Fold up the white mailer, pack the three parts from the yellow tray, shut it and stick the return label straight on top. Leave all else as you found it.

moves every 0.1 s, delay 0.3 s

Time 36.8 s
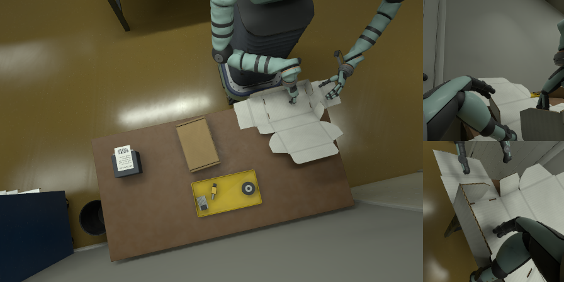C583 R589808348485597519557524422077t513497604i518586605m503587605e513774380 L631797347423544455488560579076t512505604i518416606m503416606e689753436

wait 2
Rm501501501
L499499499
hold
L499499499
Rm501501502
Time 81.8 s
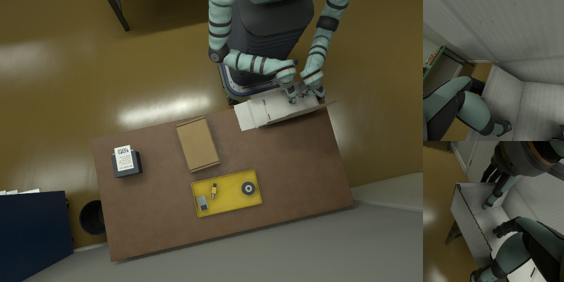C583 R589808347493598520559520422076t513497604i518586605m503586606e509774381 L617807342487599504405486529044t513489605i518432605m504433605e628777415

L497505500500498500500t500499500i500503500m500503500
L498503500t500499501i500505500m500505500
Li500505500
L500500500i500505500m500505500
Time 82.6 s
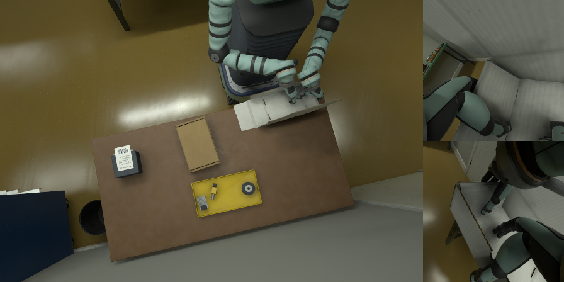C583 R589809347493598520559521422076t513497604i518586605m504586605e509774381 L616810342486599504405486527042t512490605i518435605m504435605e628777414

L500499500t500499500i500499500m500505500
Lm500505500
Rm501496502 Lm500505500
L501499500m500505500
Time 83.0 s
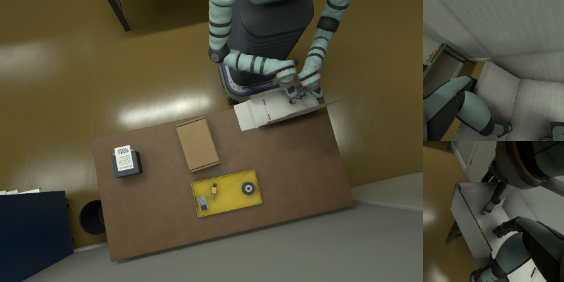C583 R589809347493598520559521422076t513497604i518586605m504586605e509774381 L616810342486599504405486527038t513491605i518439605m504441605e628777414

Lm500505500
L501498501m500506500
L501498501t500491499i500504499m500503498
Rm502496503 Lt501474495i500515496m500507496
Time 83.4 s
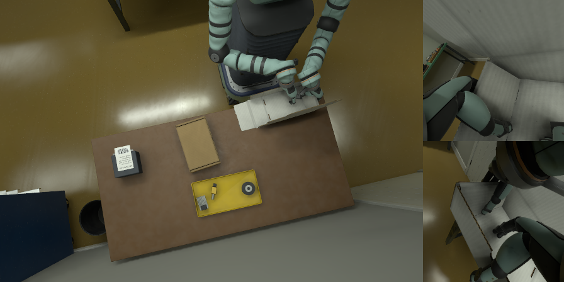C583 R589809347493598520559521422076t513497604i518586605m503586605e509774381 L616810342486599504405486527036t513491605i518438605m504448606e628777414

L501498500t501466491i499520494m500509494
L502497500t501476494i499514496m500508496
L502497500t501476493i499515496m500509496
Lt501473491i500516494m500509495
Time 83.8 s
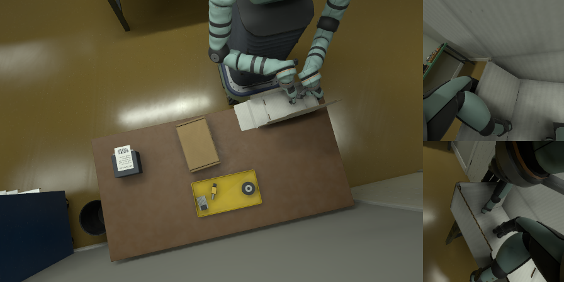C583 R589809347493598520559521422076t513497604i518586605m503586605e509774381 L616810342487599504405486527027t514486604i518442604m504450605e628777415

Lt502470489i500518493m501510495
Rm501496502 Lt503467486i500520491m501510494
hold
Rm501496501 Lt504467484i499525489m500517493
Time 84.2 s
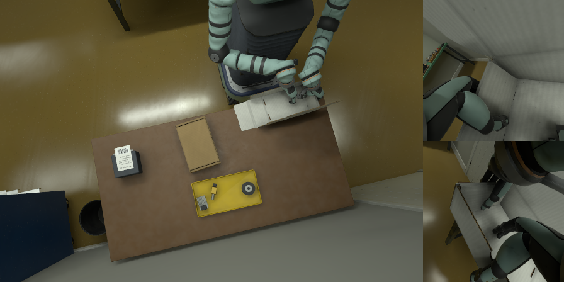C583 R589808347493598520559520422076t513497604i518586605m504586606e509774381 L617810342487599504405486527019t513481604i517446604m503453604e629777415

Rm502497501 Lt503475487m500517493
Lt502475487i499524489
L498497500t502473486i498524488m501516492
Li498523488
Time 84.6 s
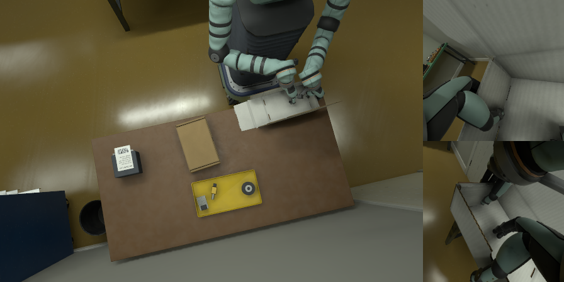C583 R589808347493598520559520422076t513498604i518586605m503586606e509774381 L617810343487599504405486527004t514469601i517449603m504456603e629777415

Lm501514492
Rm503498502
hold
hold
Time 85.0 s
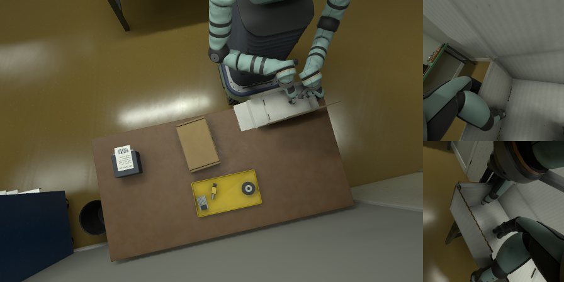C583 R589809347493598520559520422076t513498604i518586605m503585605e509774381 L617810343487599504404487526003t515471602i518452604m503460604e629777415

Rm503499502
Lt501471485
hold
hold
hold
Rm503500502
Rm504500502
Lt500472485i499523487m501513491
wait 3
Rm504500502
Rm504501502
hold
L498497499t499472485
L499495500
hold
hold
Lt498472485m501514490
Rt499500500m503502502
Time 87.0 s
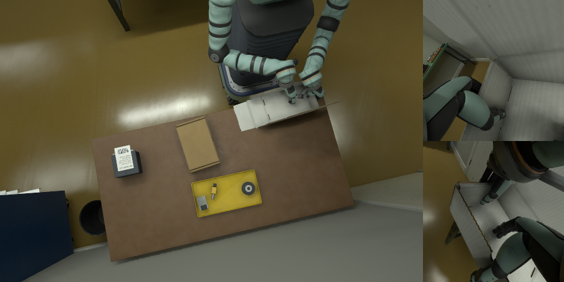C583 R588809347493598520559520422075t513498604i518586605m504585605e509774381 L617810343487599504405486527003t515471602i517452604m504459605e629777415

L499495499
Rm503503501
hold
Rt498501500
hold
Rm503503501 L499497500t496477490i500519490m501513492
Rm503504501 L499500500t495481492i500517492m501512493
L499503500t495483493i500516492m501510493
L499506499t494484494i500514493m501509494
L498508499t494485494i499513494m500508495
L497510500t494485494i498510495m501506497
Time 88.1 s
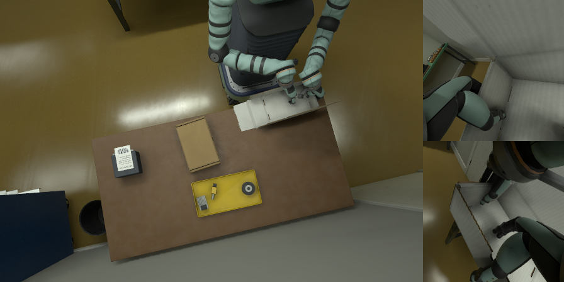C583 R588809348493598520559520422076t513498604i518586605m503586605e509774381 L618810343487599504404487526004t514473603i518452604m504460604e629777415

L497511500t501482493i498509496m501504498
Rt499500500 L497510499t501483494i498508497
Lm498505498
Rm504502501
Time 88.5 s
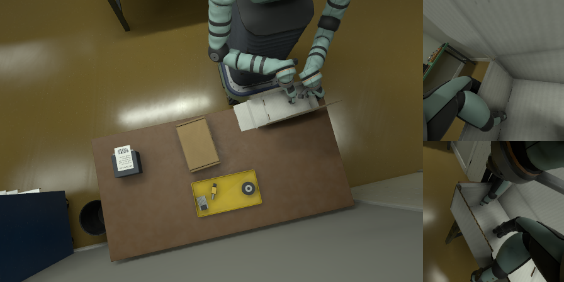C583 R588809348493598520559520422076t513498604i518586605m503587605e509774381 L618811343487599503404487526005t515475603i518454603m506460603e629777415

Lt499484495i500507498
Lt499485495
hold
hold
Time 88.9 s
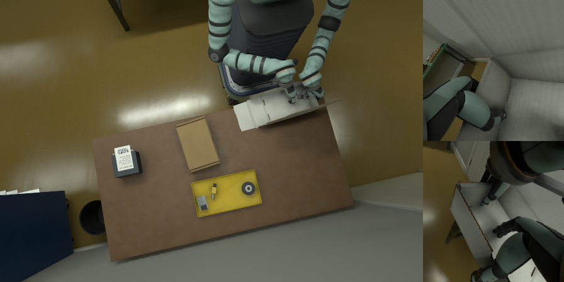C583 R588809348493598520559520422076t513498604i518586605m503587605e509774381 L618811343487599503405487527003t516473603i517454603m504460604e630777415

Rm504502502
Rt499500500
Rt499500500
Rt499500500
Rt499500500m504502501
Rt500500499
Rt500500499
Rt500501500
Rt499500500
hold
hold
hold
hold
hold
Rm504501501
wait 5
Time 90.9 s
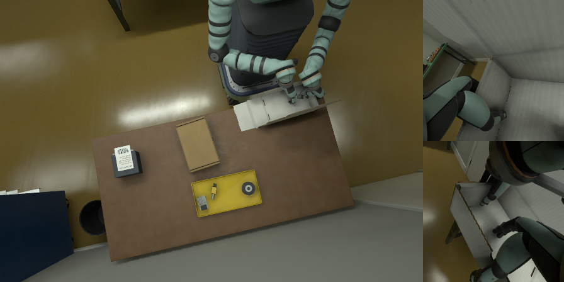C583 R588809348493598520559521422076t514497603i518586605m504586605e509774381 L618811343487599503405487527003t516473603i517453603m504460604e630777415

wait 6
L498504500t499490497i500505498m500503498
L497502500t500497499i500502499m500501499
L498497500499501500500t500501500i500499500m500499500
L498490500496501500500t500502500i500499500m500499500
L498481500494502500500t500502500i500499500m500498500e505501504
L498472501492503500500t500503500i500499500m500498500
Rt498501500m503503501 L499468502491503500500t499506501i500495500m500492500
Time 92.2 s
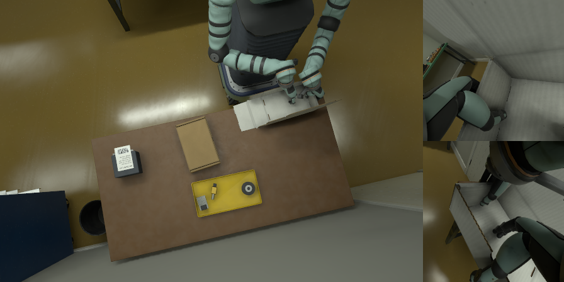C583 R588809347493598520559521422076t514497603i518586605m504586605e509774381 L617811343487599503405487527006t516473603i517452603m504459604e629778416

L500469502491504500500t499503501i500497500m500491500
L500472501491505501500t498507501i501490500m500483500
Rm502503502 L501476501491506502500t498504501i501491501m500488501e515500503
L503481502492508504500i501495501e523499504
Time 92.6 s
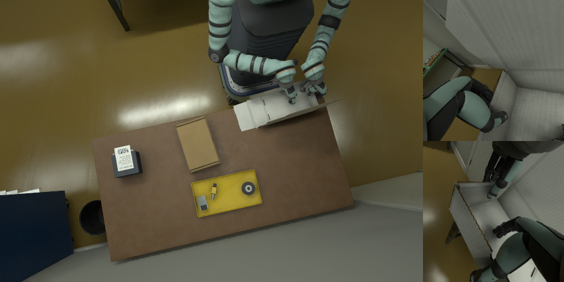C583 R588809347493598521559521422076t514497603i518586605m504585605e509774381 L617800343487599492406490532013t516477603i517447604m504455605e631778418

L505485502492510505500
L508489502492511506500t499500500
L511493502491513506500
L515497502490514507500
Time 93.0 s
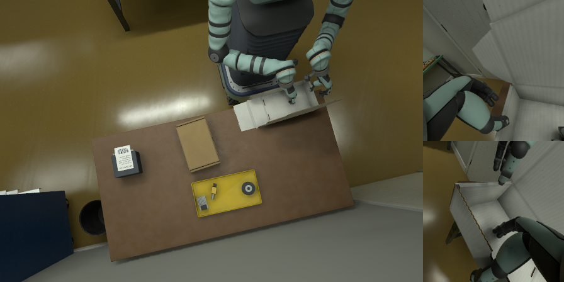C583 R588809347493598521559521422075t514498603i518586605m504586605e509774381 L617789343482596480410492542031t514482604i518438605m504440605e637779420

Rm502504501 L518498501490514508500
L520498500490514507500
L521498500490514507500
L520498498490515507500
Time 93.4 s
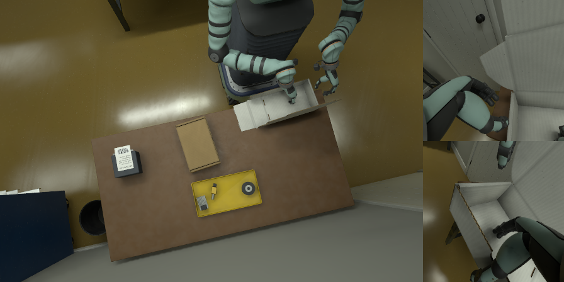C583 R588808347493598520559520422075t513498603i518586605m504585605e509774381 L622786343469591471420492560031t513482604i518439605m504439605e657775425

L519499497490514507500e537472521
Rm503505501 L517500495490514508500
L515500493490514508500
L513499491489514507500
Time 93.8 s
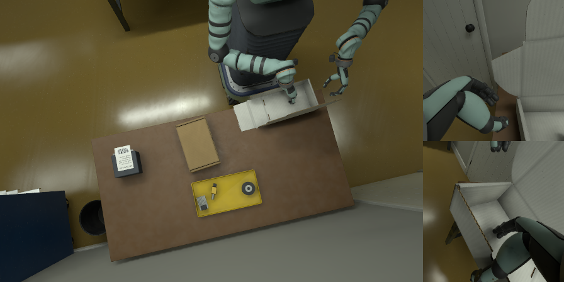C583 R588809347493598520559520422075t513498603i518586605m503586605e509774381 L630785343453582467436494577031t513482604i518439605m504439605e677765435

L510500490489514507500
L508500488490514507500
L507499487491513507500
L504498487492510506500
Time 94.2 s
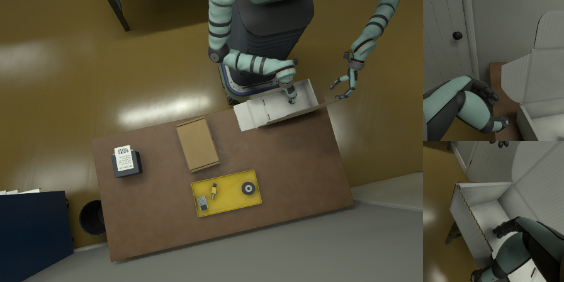C583 R588809347493598520559520422075t513498603i518586605m503586605e509774381 L636785340437571467455502589031t513482604i518439605m504439605e689754440

Rm503506500 L501498487494508505500
L495498489496505503500
L490497491497503502500
L484497494498502502500
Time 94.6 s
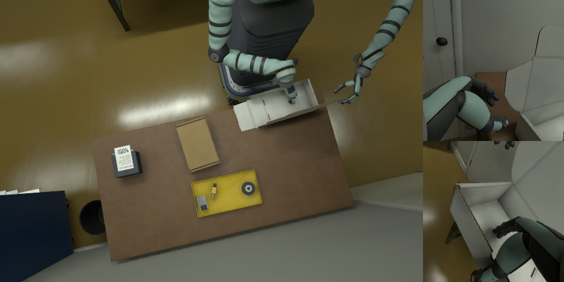C583 R588809347493598520559520422075t513498603i518586605m503585605e509774381 L638785335425560471472511595031t513482604i518439605m504439605e696742433

L483496497499500502500
Rm503506501 L489497499
L496498500500500501500
Rt499500501
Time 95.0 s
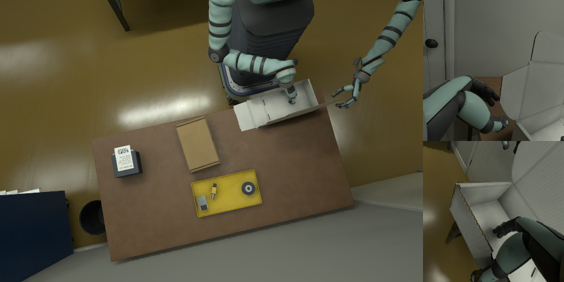C583 R588809347493598520559521422075t513498603i518586605m503586605e509774381 L635784331421555473477515596031t513482604i518439605m504439605e696740426

hold
hold
Rt500501500m503507501
L500500500
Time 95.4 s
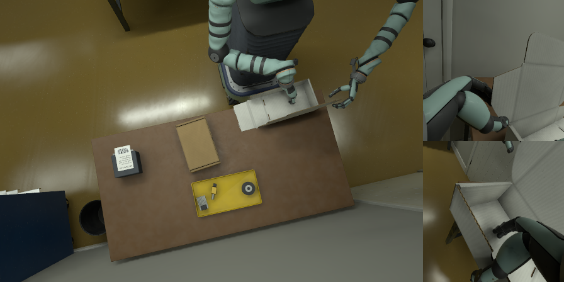C583 R588809347493598521559521422076t513497604i518586605m503586605e509774381 L632783331420554472477515596031t513482604i518439605m504439605e694743427

L501500500
hold
Rm504507501
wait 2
L498499501
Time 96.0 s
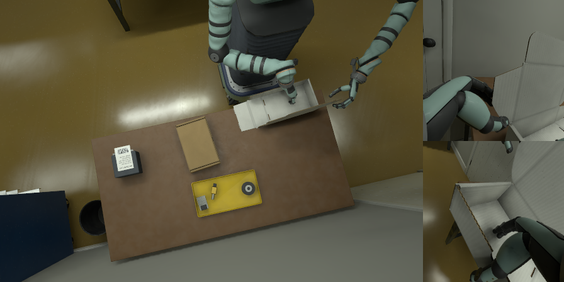C583 R588809347493598520559520422076t514498604i518586605m503586605e509774381 L632784331420554472477515596031t513482604i518439605m504439605e694743427

Rm503508500 L494499506498499500500
L490499512497499500500
L487498519496498499500
L485499523494497498500
L482500520493497497500
Rt498500500 L478500514492497497500i500503500
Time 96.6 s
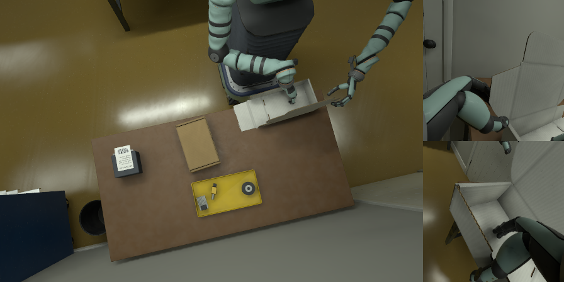C583 R588809347493598520559520422076t514498604i518586605m504586605e509774381 L629784335421553470476518595031t513482604i518438605m504439605e691751435

Rm503509500 L475500505492497496500
L472499497492498496500i500505499
L472499491493499496500
L475499489494499496500i501504499
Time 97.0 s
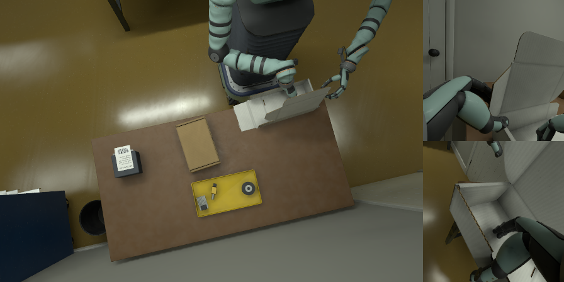C583 R589809347493598520559521422075t514498604i518586605m503585605e509774381 L623784342425553461472527592032t513482604i517436606m504439606e682762445

L483499491496499496500i501502500
Rm504509500 L494499496498499496500i501500501
L508498504503500496500i501498501
Rt500501500 L519497510507500496500t500499500i500498501m500501500
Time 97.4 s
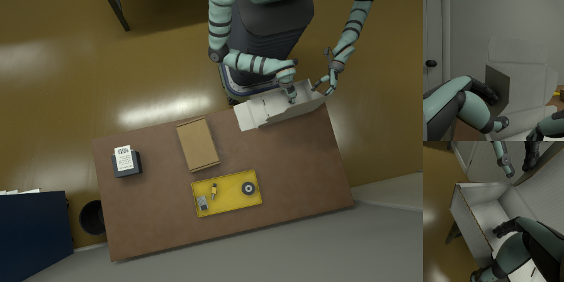C583 R588809348493598520559520422076t513497604i518586605m503586605e509774381 L613784339430553453471539588030t513483604i517442604m504439606e667772446

L522497512508499497500t500496499i500501500m500502499
Ri500499500m503507500 L520498513508499497500t500499500i500498500m500501499
Rt500498499i500502499m503511499 L512499513507499495500
R499508502m503512499 L504500512506499493500
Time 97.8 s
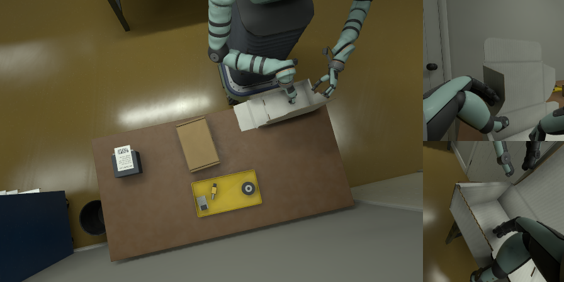C583 R588809348493598520559521422076t513498604i518586605m504586605e509774381 L616784341434559454473537589029t513482604i518442605m504439606e669771447

R499506503m503513499 L499501512506500492500e504497504
R499503503t499499500 L497502513506500492500e503498503
R499496504m503512499 L496503509506500492500
R498487505503500499500t500497501 L496503505506500492500
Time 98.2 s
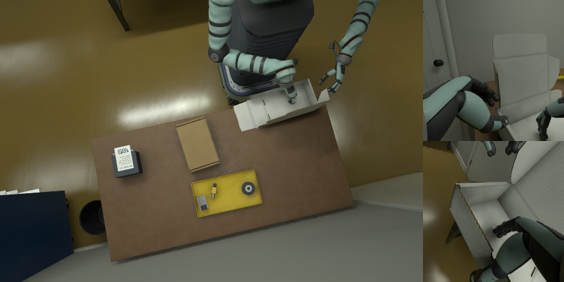C583 R588809348493598521559521422078t514497603i518587605m504587605e509774381 L622784346439569460473530592028t513481604i518440605m504440605e675767451

R497476504502501497500t500496501m499499500 L494503501505500492500
R496470503502501496500t500505502i500494501m497490501 L490503499505500492500
R495472501502501496500t500515501i500488501m497483501 L486503497506499492500
R493477498501502495500t500514501i500485501m498482501 L484504495506499491500
